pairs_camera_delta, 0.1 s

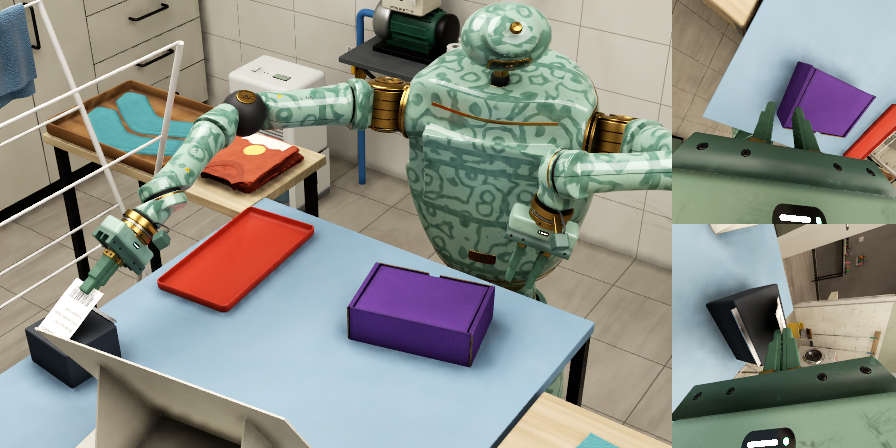R -430 112 1803, -57 77 -29, -33 -54 -78, 0. L 312 89 1748, -26 81 53, -94 -33 4, 25. Base. Camera 1186, -2 -84 -54

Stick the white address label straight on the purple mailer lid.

R: position x=-12 y=-18 z=-27 rotation rx=-0.6 ry=-0.2 rz=+0.3 grip=+2 | L: position x=+0 y=+0 z=+0 | base forward=+0 left=+0 turn_left=+0.0
